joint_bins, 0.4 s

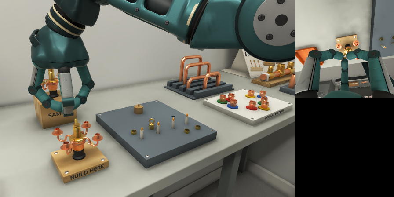R joints -16 22 86 13 -70 161, 539 158 98, -1 -1 -100, -81 -58 1, 9, tips 0 -12 136, 11 6 136, -11 6 136. Torso joints 825. Camera 164 362 286, 60 -72 -36, -76 -65 4

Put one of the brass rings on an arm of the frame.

123 136 98 127 150 126 0 128 128 128 128 128 128 128 128 128 128
